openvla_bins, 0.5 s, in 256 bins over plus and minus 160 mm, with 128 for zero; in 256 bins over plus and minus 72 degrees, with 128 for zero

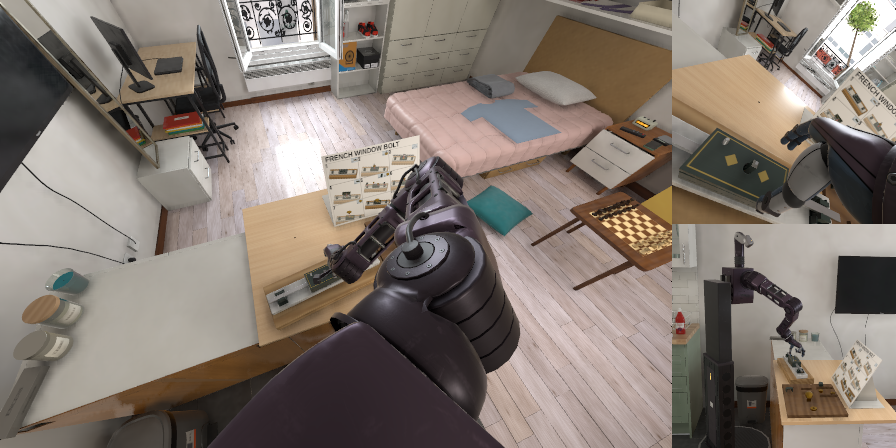R -15 132 734, -3 58 81, -28 -79 55, 68, tips 13 -1 104, 20 80 106, 6 80 105, -8 34 55, -18 33 50. Base. Head -48 55. Camera 810, 0 -57 -82

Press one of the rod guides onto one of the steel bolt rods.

128 128 128 128 128 128 190 128 121 127 122 135 126 127 93 98 128 128 128 128 128 128 128 128 128 128 128
